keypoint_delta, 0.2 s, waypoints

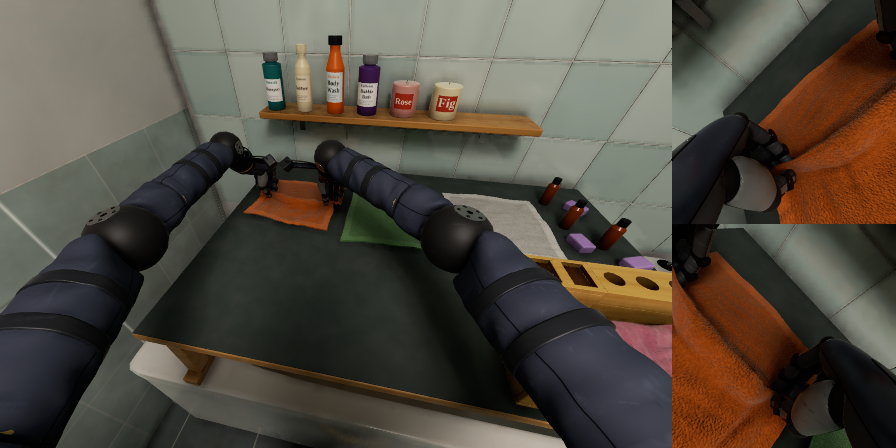R -28 437 622, 0 100 2, -2 -2 100, 3, tips 17 44 122, 22 61 125, 4 61 124, -13 57 122, -27 58 109. L -208 440 665, -1 100 2, -33 2 -94, 1, tips 16 -45 121, 20 -62 125, 4 -60 124, -13 -56 122, -28 -57 109. Base. Head 0 40. Camera 462, 0 65 76, 100 0 0

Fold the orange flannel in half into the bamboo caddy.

R500488499500500505500501496t501522489i498481493m500494497r500500500l500500500 L501489500501500502498501494t502479489i499519493m501508497r500500500l500499500 B500500500 E501501
